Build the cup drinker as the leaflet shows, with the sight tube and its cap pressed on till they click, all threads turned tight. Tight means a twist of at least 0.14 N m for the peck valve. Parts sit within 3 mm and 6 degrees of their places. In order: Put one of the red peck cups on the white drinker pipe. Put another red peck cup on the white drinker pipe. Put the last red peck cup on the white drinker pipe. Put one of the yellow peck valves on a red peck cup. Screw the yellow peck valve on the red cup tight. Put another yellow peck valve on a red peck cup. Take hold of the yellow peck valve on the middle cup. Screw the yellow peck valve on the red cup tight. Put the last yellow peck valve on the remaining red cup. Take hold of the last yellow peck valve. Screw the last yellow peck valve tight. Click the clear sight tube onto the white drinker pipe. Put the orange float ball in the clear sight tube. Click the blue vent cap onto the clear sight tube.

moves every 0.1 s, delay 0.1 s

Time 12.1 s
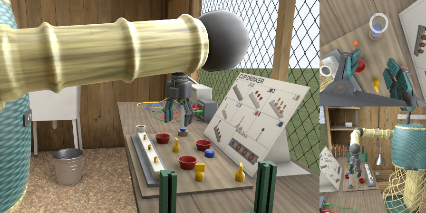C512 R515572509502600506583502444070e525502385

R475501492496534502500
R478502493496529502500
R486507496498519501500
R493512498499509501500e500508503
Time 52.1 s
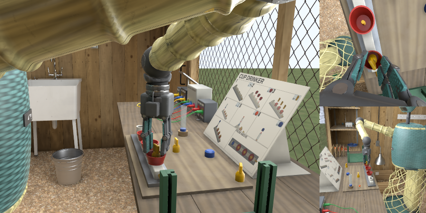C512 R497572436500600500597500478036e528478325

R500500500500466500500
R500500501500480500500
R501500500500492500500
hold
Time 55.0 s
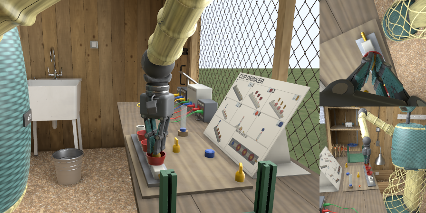C512 R496572436500600501416500555007e517451335

R501500500499553500500
R501500500499554500500
R501499500499555500500
R501499500499556500500
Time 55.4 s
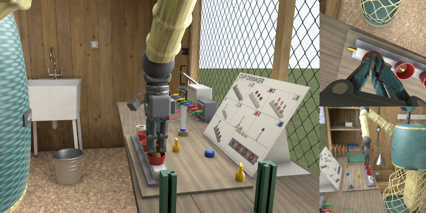C512 R496572436500600501483499599007e511441341

R501499500499556500500
R501499500499556500500
R501499500499557500500
R501499500499554500500
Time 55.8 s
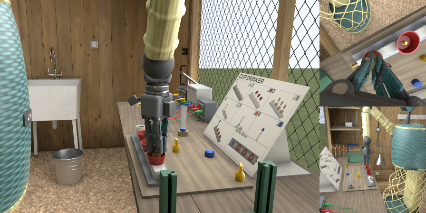C512 R496572436500600500562500578007e501429351

R501499501500546500500
R501499501500535500500e468478528
R501499501500523500500
R501499501499514499500
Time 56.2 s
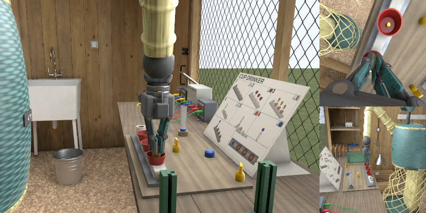C512 R496572436499600500596500527007e489420362

R501499500500507499500
hold
hold
R500500500500500500500
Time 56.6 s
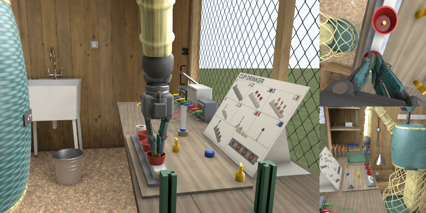C512 R496572436500600500598500520007e486418365

hold
hold
hold
R500500500500500500519
hold
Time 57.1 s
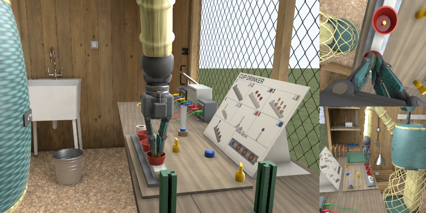C512 R496572436500600500598500520007e486418365

hold
hold
R499498501
R501489500500501500500
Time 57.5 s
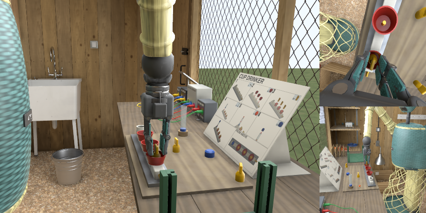C512 R496572436500600500598500520026e486418365

R503480500500499500500
R508480500500490500500
R515486499500479500500
R523493498500470500500
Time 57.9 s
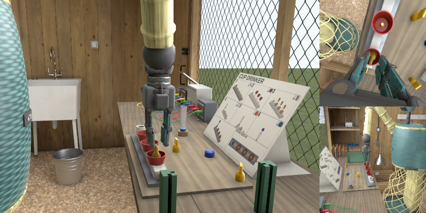C512 R498566436500600500597500526027e486416359

R528498498500463500500
R529500498500460500500
R528501498500460500500
R528501498500460500500
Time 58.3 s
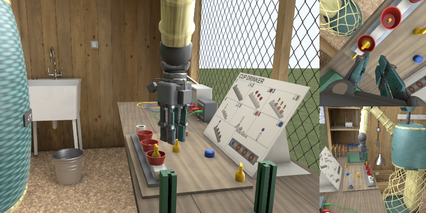C512 R509564435500600500571500571026e499427344

R528500499500460499500
R528500498500460499500
R529500498500460500500
R529501498501460500500
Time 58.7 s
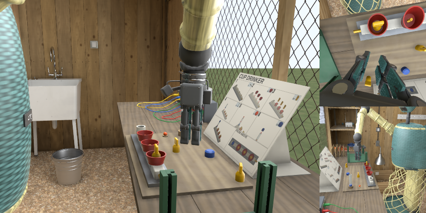C512 R522564433500600500517500599026e510440333

R528501498501460500500
R528500498500460499500
R528500498500460499500
R528500498500460500500
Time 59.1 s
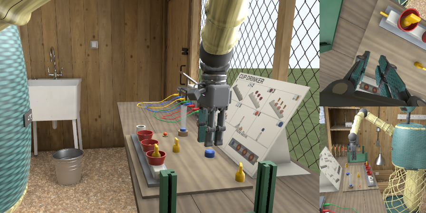C512 R534564432500600500458500591026e517452326

R528501498500460500500
R529501498501460500500
R528501499501460500500
R523505499500466499500
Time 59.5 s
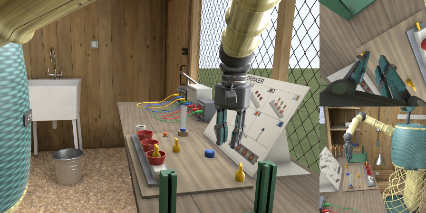C512 R547564430499600500414499550026e521463321

R518511499500474499500
R510517499500484500500
R504518500
R500512500
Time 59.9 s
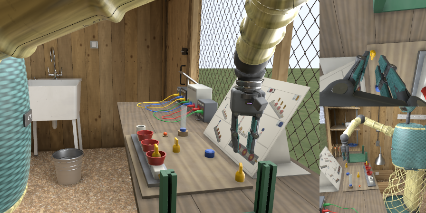C512 R555568430499600500401499513027e524471320

R499504500500500499500
hold
R500499500
hold
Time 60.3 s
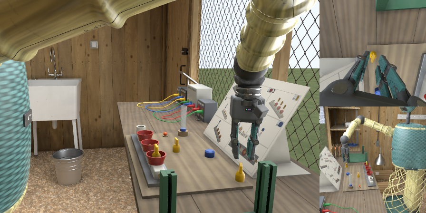C512 R555572430500600500401500512027e525472321

hold
R498505501500505500500
R497512501500509500500
R498517501500506500500
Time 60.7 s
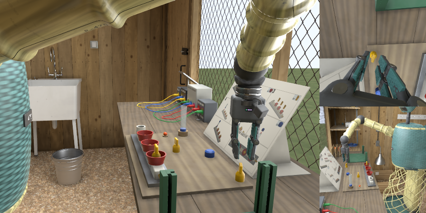C512 R555572430500600500401500515027e525472321

R500519501500502500500
R500518500500501500500
R499515500
R499507501
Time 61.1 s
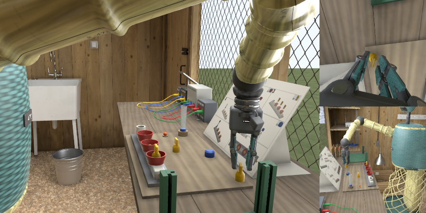C512 R555580430500600500402500520027e527475323

hold
hold
R500500500500500500474
hold
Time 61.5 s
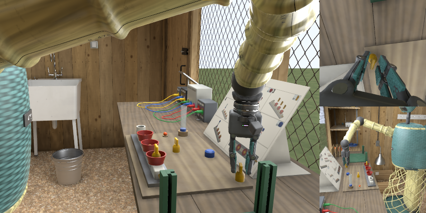C512 R555582430500600500402500521026e527476323

hold
hold
hold
hold
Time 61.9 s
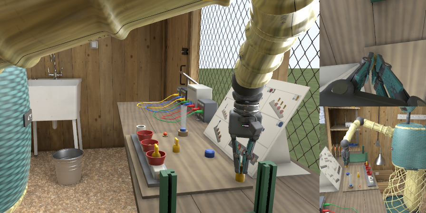C512 R555582430500600500402500521007e527476323

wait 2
R500487500
R499474500500499500500
R497461502500495500500
R493457504500490500500
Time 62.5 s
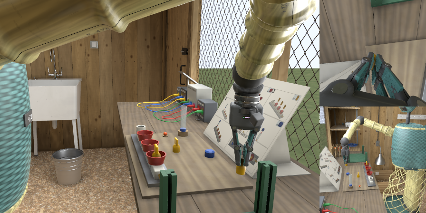C512 R555575430500600500402500519007e526474322

R486466507500479500500
R478482510500467500500
R475493513500461500500
R474499513500459501500
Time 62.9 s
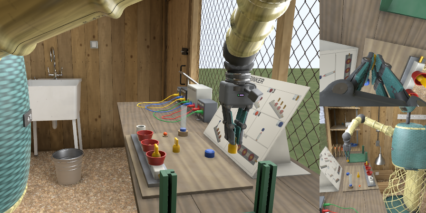C512 R547563434501600500402501481007e524468321

R474501513500459501500
R473500513500459500500
R473500513500459500500
R473500513500458500500
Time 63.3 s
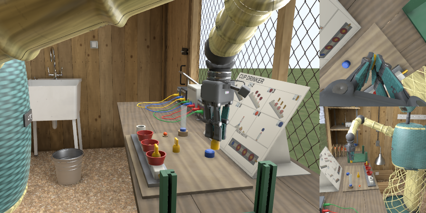C512 R536562440500600500431500427007e525471324

R474500513500458501500
R473500513500459501500
R473500513501459500500
R473500512501459500500
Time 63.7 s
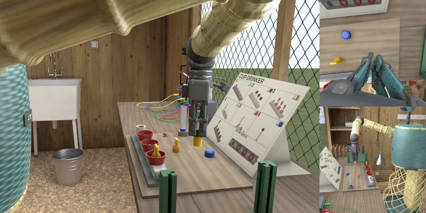C512 R525563446500600500488500401007e527474329

R473500512500458500500
R474500513500458500500
R473500514500458501500
R473500513500459501500
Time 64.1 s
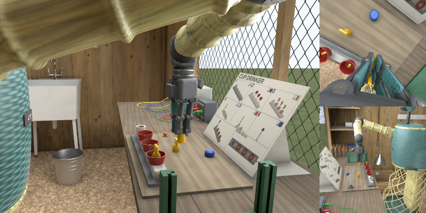C512 R513563452500600500550500413007e528477334

R474500513500459500500
R474499513501458500500
R473500513501458500500
R474500512500459500500
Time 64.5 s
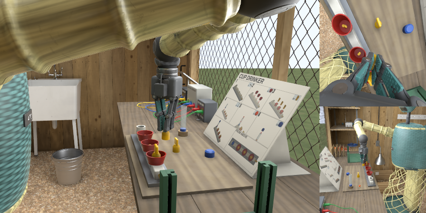C512 R502562458500600500592500460007e529480342

R475500511500462500500e501510518
R477500511500465500500e501511517
R485504508500476500500e501509512
R492508504500488501500e501507507
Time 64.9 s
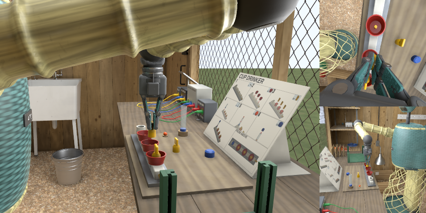C512 R492563463501600500599500513007e530484350

R497506501500495501500
hold
hold
hold
R501504496
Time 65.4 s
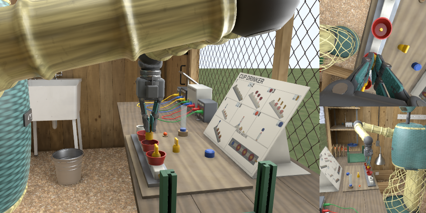C512 R490565464500600500598500520007e530486352

R502508491
R503509491
R502509494
R500510498
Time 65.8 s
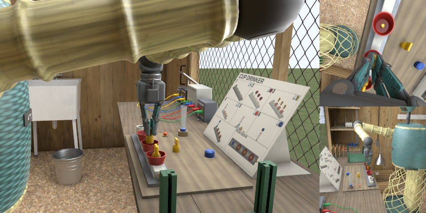C512 R491567461500600500598500520007e531487349

R500509500
R500506500
hold
hold
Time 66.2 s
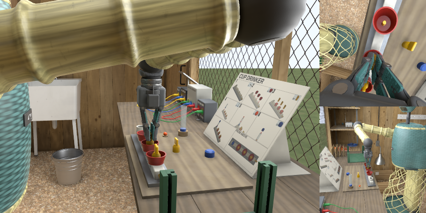C512 R491571460500600500598500520007e531489349

R500501500500521499500
R500501500500542499500
R501501500499549500500
R501501500499550500500e498492501
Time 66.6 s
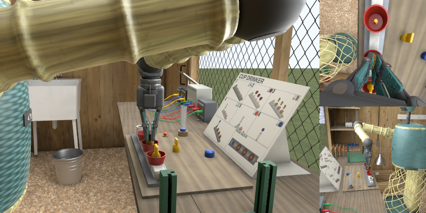C512 R491571460500600500599500490007e531487349

R501501500499551500500
R501501500499551500500
R502501500499551500500
R502501500499552500500
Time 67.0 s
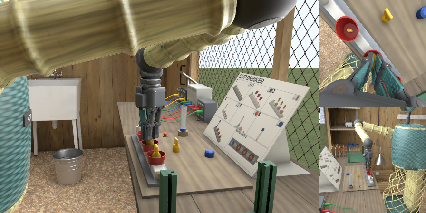C512 R491571460500600501566500425007e529483350

R502501500499553500500e497489502
R502501500499553500500
R502501499499553500500
R502500499499554500500
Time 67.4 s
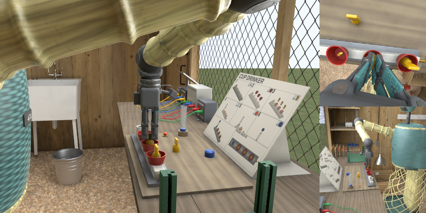C512 R491571461500600500493500400007e528477351

R502500499499554500500
R502500499499553500500
R502500498499553500500
R502500498500553500500e494485502
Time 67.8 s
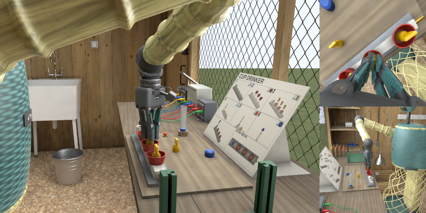C512 R491571461500600500424500435007e525470353

R502500498499553500500
R501500498499554500500
R501500498499554500500
R501500498499553500500
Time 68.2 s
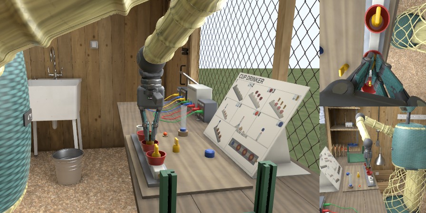C512 R491571461500600501400500509007e522463355

R501500498499553500500
R500500498499554500500
R500500498499554500500
R500500499499554500500
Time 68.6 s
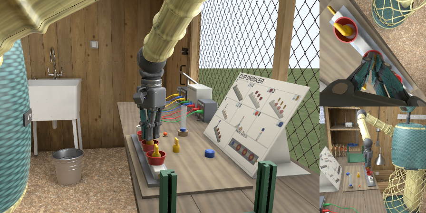C512 R491571461500600501437499578007e517454359

R500500499499555500500
R500500499499556500500
R500500499499556501500
R500500500499557501500
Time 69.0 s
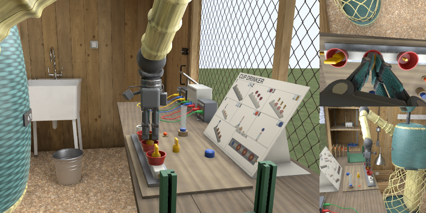C512 R491571460500600501514499599007e509443364

R500500500499557500500
R500500500499558500500
R500500501499549500529e465473523
R500499501499532500500e466477522
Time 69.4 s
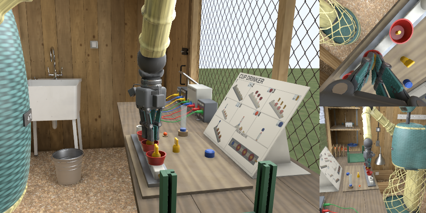C512 R491571460500600500585500553007e497431373

R501499501e478486515
R501499500500496499500e495496503
R500500499500482500500e509505494
R500500499500472500500
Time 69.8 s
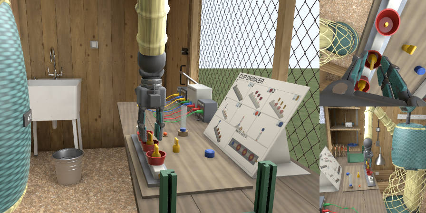C512 R491571461500600500595500531036e489425379

R500500500500462500500
R499501500500451500500
R500501500501445500500
R500500500501443500500
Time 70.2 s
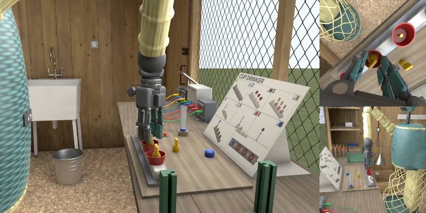C512 R491571460500600500564500577036e499432372

R500500500500443500500
R499501500500444500500
R500501500500445500500
R500500500500445500500
